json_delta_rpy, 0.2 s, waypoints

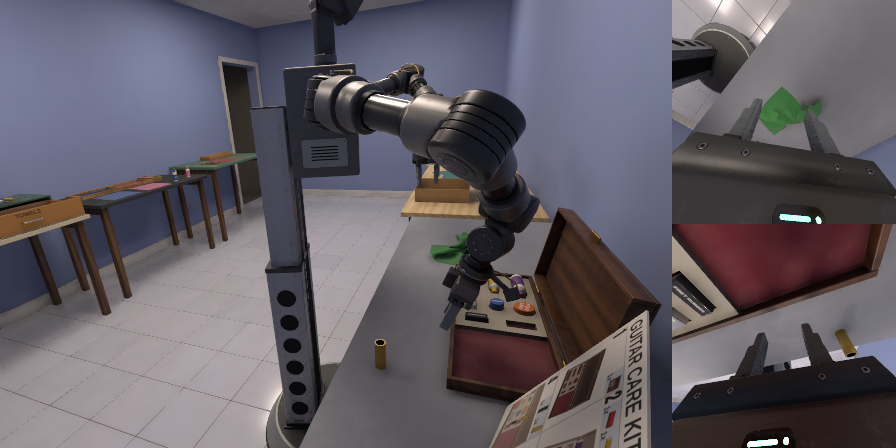R 317 -381 81, -33 15 -93, -40 -92 -1, 48. L 400 280 252, 1 0 -100, 97 26 0, 59. Base. Camera 125 -1067 546, -7 95 -32, 100 5 -6

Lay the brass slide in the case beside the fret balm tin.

{"right": {"position": {"x": -84.8, "y": -69.7, "z": 1.9}, "rotation": {"roll": 7.8, "pitch": 17.6, "yaw": -4.3}}, "left": {"position": {"x": 0.0, "y": 0.2, "z": 0.0}, "rotation": {"roll": 0.1, "pitch": -0.1, "yaw": 0.0}}}
